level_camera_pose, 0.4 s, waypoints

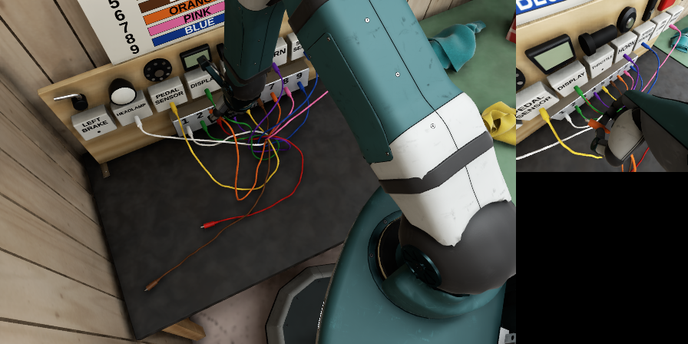R -130 766 520, -65 75 -12, 52 55 65, 1, tips 17 35 106, 19 56 108, 6 46 62. Base. Camera 990, -4 90 44, 100 4 0
R468692380435575488552555565001t500500500i500500500m500500500 B500500500

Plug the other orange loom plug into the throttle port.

R480693394434575499568560542000t502510495i503489493m500499501
